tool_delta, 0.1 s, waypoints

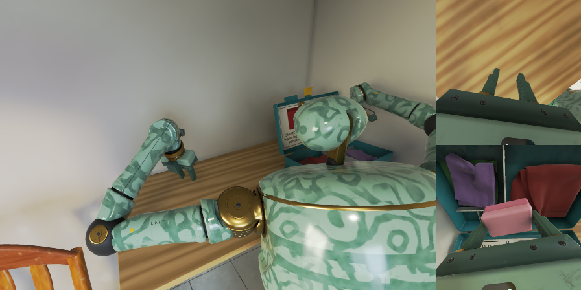R 560 407 931, -12 98 16, -77 1 -64, 93. L -138 391 642, 15 93 35, 92 0 -40, 38. Base. Camera 544, -3 40 92, 100 8 0

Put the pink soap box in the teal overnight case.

R493480506502500507494 L500500500500500501500
